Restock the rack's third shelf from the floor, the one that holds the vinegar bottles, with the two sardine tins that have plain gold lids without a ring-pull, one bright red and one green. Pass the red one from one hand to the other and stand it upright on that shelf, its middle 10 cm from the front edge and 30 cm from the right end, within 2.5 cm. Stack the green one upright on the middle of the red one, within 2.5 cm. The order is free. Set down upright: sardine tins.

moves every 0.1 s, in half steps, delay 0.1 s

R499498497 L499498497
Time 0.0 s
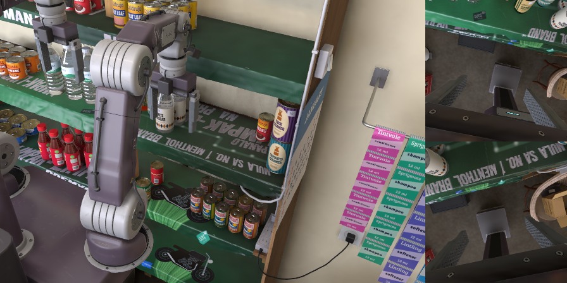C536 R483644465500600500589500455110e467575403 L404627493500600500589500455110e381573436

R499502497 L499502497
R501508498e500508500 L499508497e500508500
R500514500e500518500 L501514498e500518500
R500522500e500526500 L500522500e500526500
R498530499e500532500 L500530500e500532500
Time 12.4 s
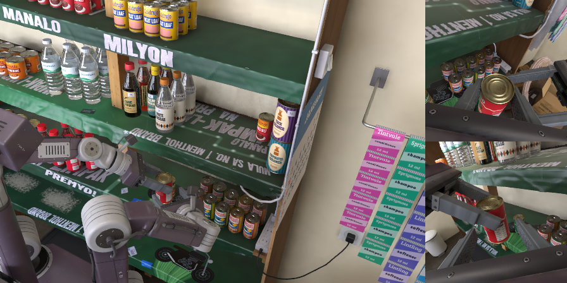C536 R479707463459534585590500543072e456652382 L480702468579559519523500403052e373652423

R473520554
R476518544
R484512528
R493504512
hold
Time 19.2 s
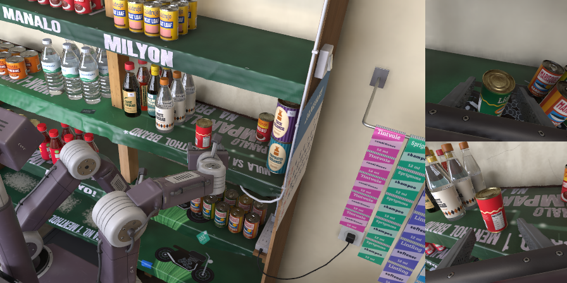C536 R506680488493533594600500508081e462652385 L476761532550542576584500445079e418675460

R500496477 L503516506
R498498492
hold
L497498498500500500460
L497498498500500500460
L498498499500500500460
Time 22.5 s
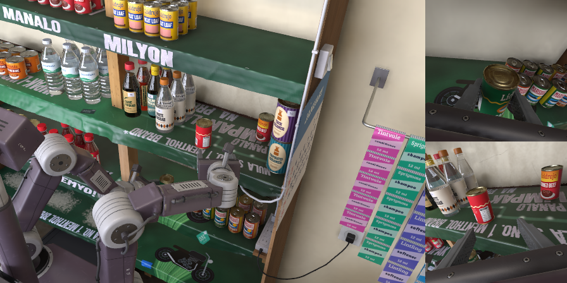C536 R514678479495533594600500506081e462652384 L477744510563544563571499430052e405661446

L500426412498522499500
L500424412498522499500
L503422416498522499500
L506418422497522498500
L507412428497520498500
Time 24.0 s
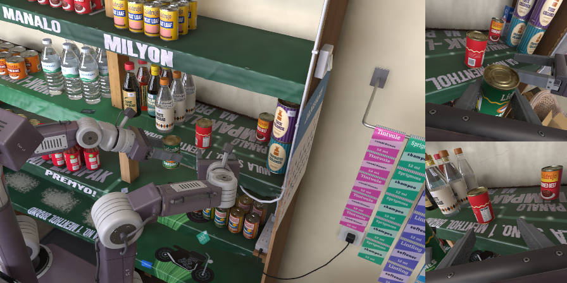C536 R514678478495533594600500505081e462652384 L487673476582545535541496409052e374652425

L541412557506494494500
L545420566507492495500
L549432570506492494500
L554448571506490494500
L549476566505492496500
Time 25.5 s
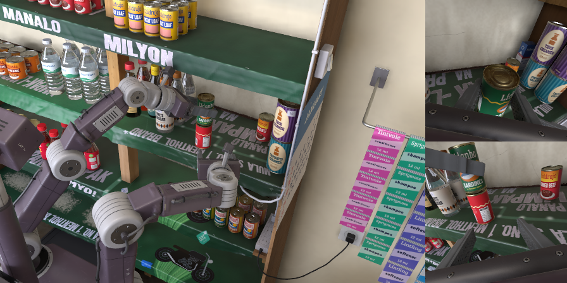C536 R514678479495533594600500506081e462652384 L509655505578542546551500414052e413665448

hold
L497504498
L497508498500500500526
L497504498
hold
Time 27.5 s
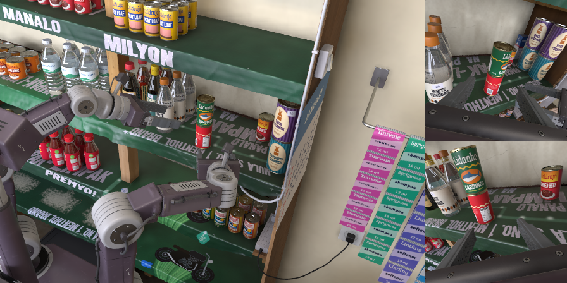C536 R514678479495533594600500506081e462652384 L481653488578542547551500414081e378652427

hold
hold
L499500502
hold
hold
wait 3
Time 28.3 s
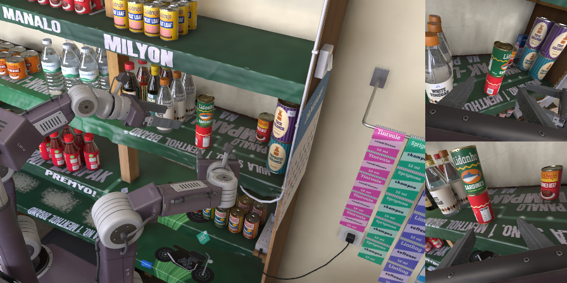C536 R514678478495533594600500506081e462652384 L481653488578542546551500414081e379652427

hold
hold
hold
hold
hold
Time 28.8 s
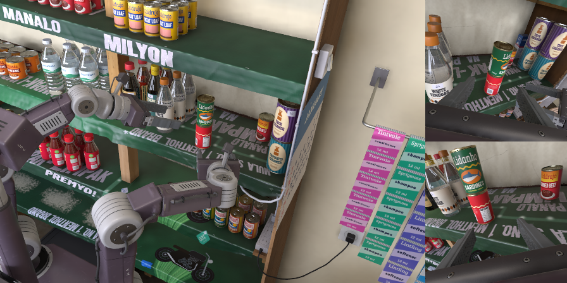C536 R514678478495533594600500506081e462652384 L481653488578542546551500414081e379652427

done
